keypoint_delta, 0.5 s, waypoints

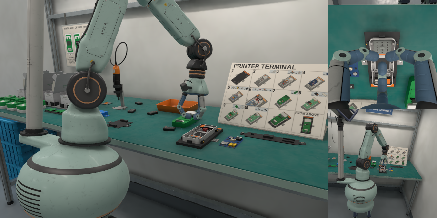R 98 278 896, -11 98 -17, -45 11 89, 14, tips 0 -15 133, 13 7 133, -13 7 133. Base. Camera 1172, -1 25 97, 100 4 0

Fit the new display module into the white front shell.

R500498500502499496498500504t500500500i500500500m500500500 B500503500
